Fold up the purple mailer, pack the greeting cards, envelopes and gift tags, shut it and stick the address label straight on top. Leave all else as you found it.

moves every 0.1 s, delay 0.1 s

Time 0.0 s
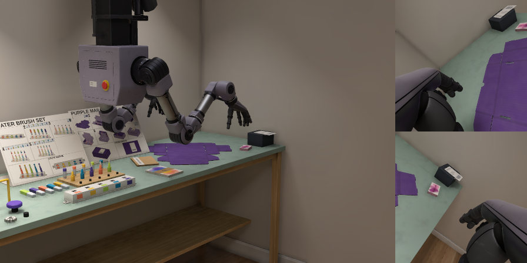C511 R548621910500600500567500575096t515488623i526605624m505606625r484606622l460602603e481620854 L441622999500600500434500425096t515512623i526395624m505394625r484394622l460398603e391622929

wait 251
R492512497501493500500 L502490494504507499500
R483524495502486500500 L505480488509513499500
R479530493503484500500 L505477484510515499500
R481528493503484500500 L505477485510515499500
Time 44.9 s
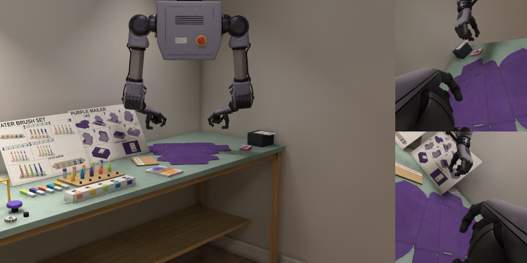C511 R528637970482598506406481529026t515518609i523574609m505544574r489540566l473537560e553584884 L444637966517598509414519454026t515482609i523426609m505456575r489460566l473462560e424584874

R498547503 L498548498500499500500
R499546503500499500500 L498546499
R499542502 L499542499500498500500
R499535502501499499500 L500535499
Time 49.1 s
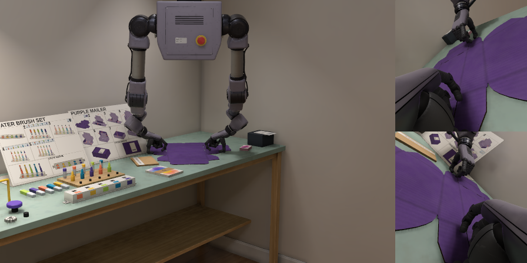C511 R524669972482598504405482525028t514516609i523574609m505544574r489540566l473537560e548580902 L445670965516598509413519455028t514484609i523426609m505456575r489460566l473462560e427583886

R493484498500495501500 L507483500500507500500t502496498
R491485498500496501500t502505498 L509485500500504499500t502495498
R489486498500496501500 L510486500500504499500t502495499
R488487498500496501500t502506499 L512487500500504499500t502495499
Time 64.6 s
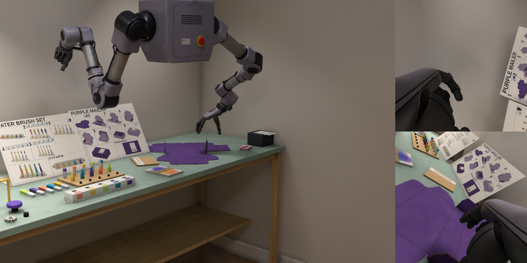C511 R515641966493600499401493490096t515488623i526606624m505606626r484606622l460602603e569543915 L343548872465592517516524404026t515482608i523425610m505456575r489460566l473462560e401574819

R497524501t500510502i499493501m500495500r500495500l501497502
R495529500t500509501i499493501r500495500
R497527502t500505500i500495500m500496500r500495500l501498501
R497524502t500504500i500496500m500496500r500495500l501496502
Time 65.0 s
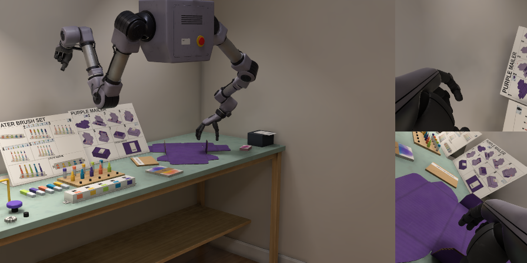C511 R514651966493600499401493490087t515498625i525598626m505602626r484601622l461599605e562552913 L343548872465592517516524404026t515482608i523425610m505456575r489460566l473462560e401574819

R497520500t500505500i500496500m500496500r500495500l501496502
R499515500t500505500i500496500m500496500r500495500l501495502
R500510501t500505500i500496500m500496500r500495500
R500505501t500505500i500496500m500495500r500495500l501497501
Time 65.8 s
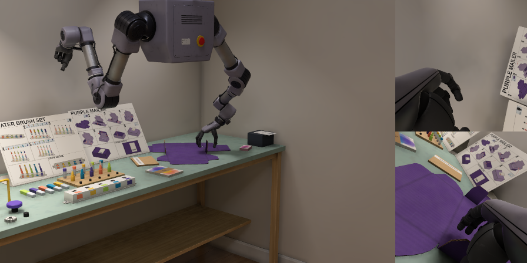C511 R513660967493600499401493490066t515509624i524587626m505590626r486588622l464587609e552561912 L343548872465592517516524404026t515482608i523425610m505456575r489460566l473462560e401574819

Rt500504500i500496500m500495500r500495500l501495500
Rt500504500i500495500m500495500r500495500l501495500
Rt500503500i500496500m500495500r500495500l501495500
Rt500503500i500495500m500495500r500495500l501495500
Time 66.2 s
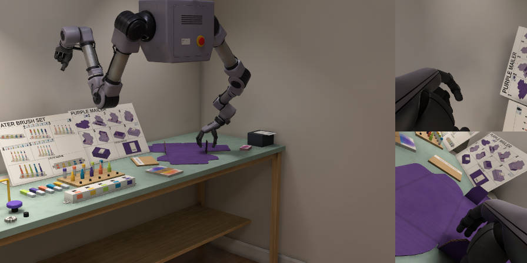C511 R513660967493600499401493490055t515513624i524582626m505584626r486582622l465579609e552561912 L343548872465592517516524404026t515482608i523425610m505456575r489460566l473462560e401574819

Rt500503500i500495500m500495500r500495500l501495500
Rt500504500i500495500m500495500r500495500l501495500
Rt500504500i499495500m500494500r500495500l501495500
Rt499504500i499494500m500494500r500495500l501495500
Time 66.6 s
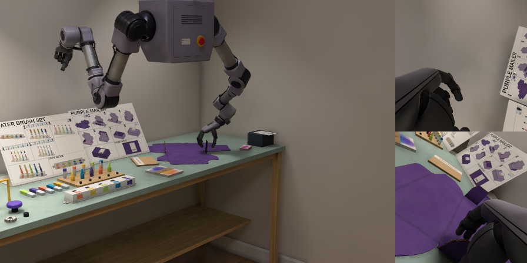C511 R513660967493600499401493490045t516517624i523576626m505578626r487575622l467573609e552561912 L343548872465592517516524404026t515482608i523425610m505456575r489460566l473462560e401574819

Rt499504500i499494500m500494500r500495500l501495500
Rt500504500i499494500m500494500r500495500l501495500
Rt500505500i499494500m500494500r500495500l501495500
Rt500505500i499494500m500494500r500495500l501495500
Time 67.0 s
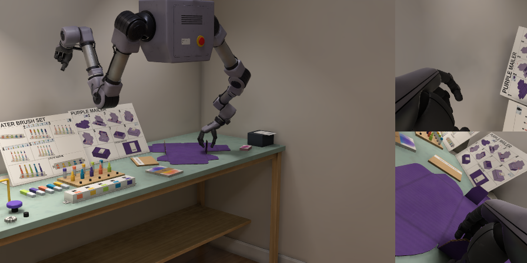C511 R513660967493600499401493490032t515522625i522568626m505570626r487569622l468566609e552561912 L343548872465592517516524404026t515482608i523425610m505456575r489460566l473462560e401574819

Rt500505500i499494500m500494500r500495500l501495500
Rt500505500i499494500m500494500r500495500l501495500
Rt500505500i499494500m500494500r500495500l501495500
Rt500505500i499494500m500494500r500495500l501495500
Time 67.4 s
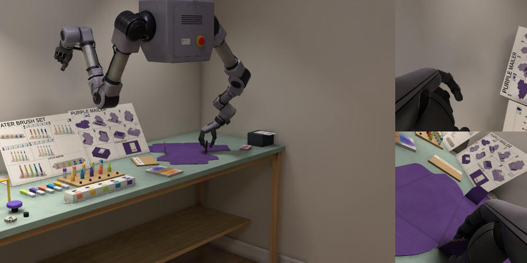C511 R513660967493600499401493490019t515528625i522560626m505562626r488563622l469560609e552561912 L343548872465592517516524404026t515482608i523425610m505456575r489460566l473462560e401574819

Rt500505500i499493500m500494500r500495500l501495500
Rt500505500i499493500m500494500r500495500l501495500
Rt500506499m500494499r500495500l501496500
Rt500506500m500495500r500495500
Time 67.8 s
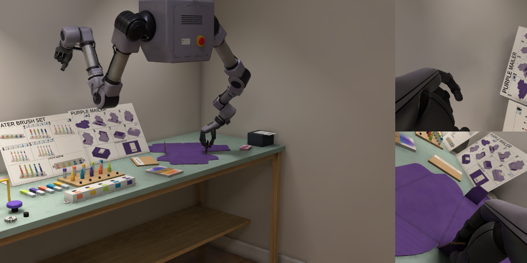C511 R513660967493600499401493490005t515534625i521553626m505555626r488556622l471554610e552561912 L343548872465592517516524404026t515482608i523425610m505456575r489460566l473462560e401574819

Rt500505500i500498499m500497500r500495500
Rt501510497i499491497m500498499r501494500l501497500
Rt503527487i499482492m500493495r501494500l501496500
Rt506540475i498474486m500489492r501493497
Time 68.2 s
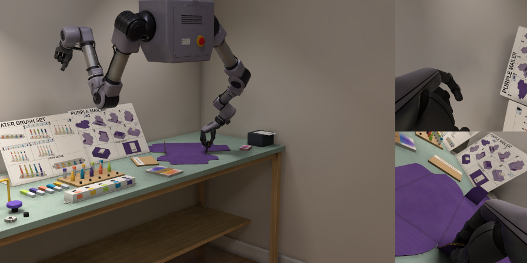C511 R513660967493600499401493490000t515537625i521551626m505552626r489551622l471551610e552561912 L343548872465592517516524404026t515482608i523425610m505456575r489460566l473462560e401574819

Rt507542474i498474486m500489493r501492496
R500500500t508542474i498474486m500489494r501492496l500497499
hold
Rl500497499
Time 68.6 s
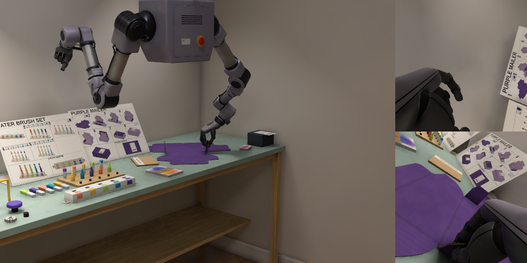C511 R513660967493600499401493490000t514538624i521550625m505550624r489550622l472549610e552561912 L343548872465592517516524404026t515482608i523425610m505456575r489460566l473462560e401574819

Rl500497499
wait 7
R501500501
hold
Rr501492496l499497499
Rm500490495l499497499
Rl499497499
Rl499497499
R501496501l499497499
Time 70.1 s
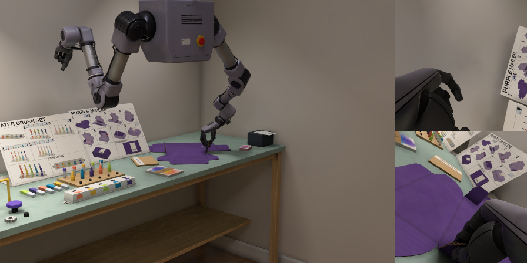C511 R513660967493600499401493490000t514538624i521550625m505550625r489550622l472548609e552561913 L343548872465592517516524404026t515482608i523425610m505456575r489460566l473462560e401574819

R501490501l499497499
R502487501l499497499
R505487502501502500500t509542474l499497499
R507490503500504500500l499497499
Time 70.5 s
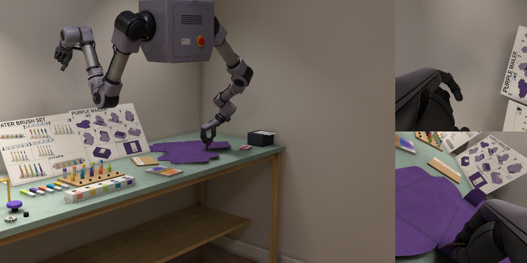C511 R514655967493600499401493490000t514538624i521549625m505550625r489550622l472549609e555559912 L343548872465592517516524404026t515482608i523425610m505456575r489460566l473462560e401574818

R509493504500505500500r501491495l499497499
R507496503l499497499
R504498502l499496499
Rl499496499
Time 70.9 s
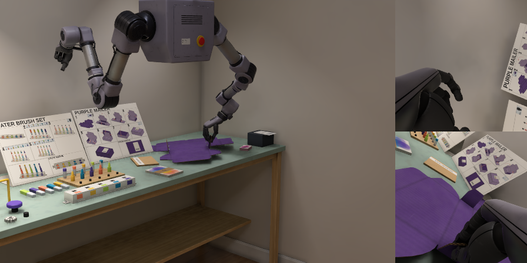C511 R517653968493600500400493494000t515538624i521549625m505550625r489550622l472549609e560555913 L343548872465592517516524404026t515482608i523425610m505456575r489460566l473462560e401574818

R500500500500502500500l499496499
Rl499497499
Ri498475487l499496499
Rl499496499
Rl499496499
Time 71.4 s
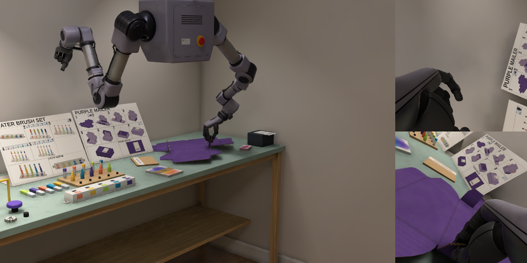C511 R517653968493600500400493495000t515538624i521549625m505550625r489550622l472549610e560555913 L343548872465592517516524404026t515482608i523425610m505456575r489460566l473462560e401574819

Ri498476487l498497498
Rl498497498
Rl498497499
Rl498498499
Rl498498499
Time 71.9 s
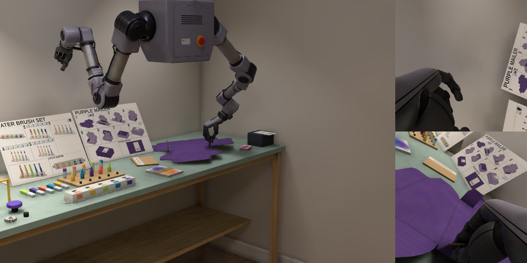C511 R517653968493600500400493495000t515538624i521549625m505550625r489550622l471549609e560555913 L343548872465592517516524404026t515482608i523425610m505456575r489460566l473462560e401574819

Rl498497499
Rl498498499
Rl498498499
Rl498498499
Rl498499500
Rl498500500
Rl498499500
Rl498499500
Rl498499500
Rl498498499
Rl498498499
Rl498499500
Rl498500500
Rr501490495l498499500
Rl498499500
Rl498499500
Rl498499500
Rl498499500
Rl498499500
Rr501490494l498499500
Rl498498500
Rl498498499
Ri498476488l498498499
R499500501t509543474r501491495l498499500
R498500500l498500500 B500499498
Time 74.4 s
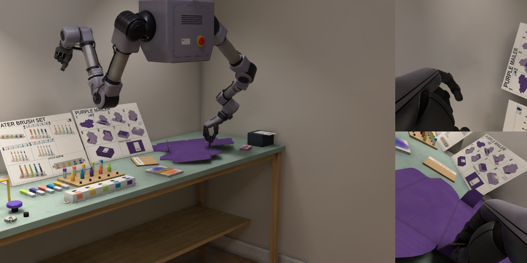C511 R517653968493600500400493495000t515538624i521549625m505550625r489550621l471550608e560555913 L343548872465592517516524404026t515482608i523425610m505456575r489460566l473462560e401574819

R496500500500500500500l498499500 B500498496
R494500499500499500500l498499500 B501497495
R492500499l498499500 B501496494
R490500499501499500500l498499500 B501496493
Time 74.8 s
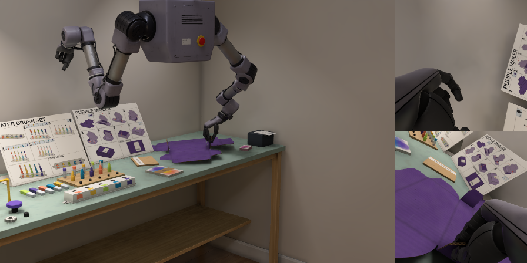C511 R517653968493600499400493495000t515538624i521549625m505550625r489550621l471550609e560555912 L344548874465592518515524404026t515482608i523425610m505456575r489460566l473462560e401574820

R489499498l498498500 B501495491
R486499498500498500500l498498500 B502494489
R485500498500498500500l498498499 B502493488
R482500498500498500500l498498499 B502493487
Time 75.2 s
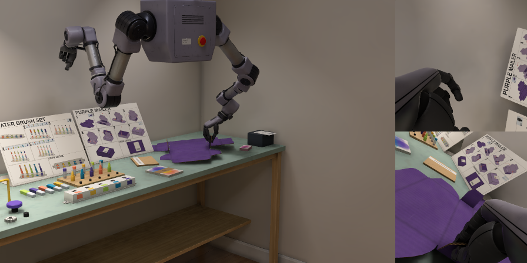C511 R517653968493600500400493495000t515538624i521549625m505550625r489550621l471550609e563557911 L347548880466592519512524404026t515482608i523425610m505456575r489460566l473462560e402574824

R481500496500498500500i498477488l498498499 B502492486
R479500496500497500500l498499500 B502491485
R478500496500497500500l498499500 B502490483
R477500496500497500500l498499500 B502490482
